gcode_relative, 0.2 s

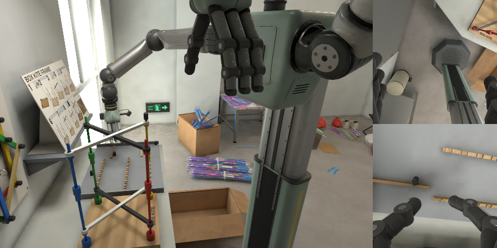R 449 -574 140, -1 5 -100, 9 99 5, 35, tips 0 -27 145, 23 102 130, 0 26 146, -23 101 131. L 441 258 603, 0 0 -100, 0 -100 0, 126, tips 0 76 145, 23 -74 147, 0 -74 147, -23 -74 147. Base. Camera 657 570 670, -44 -81 -38, -88 47 2

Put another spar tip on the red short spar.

T1 G91 G1 X1.8 Y-28.1 Z-38.9 A-0.3 B0.0 C-7.2 S35.6
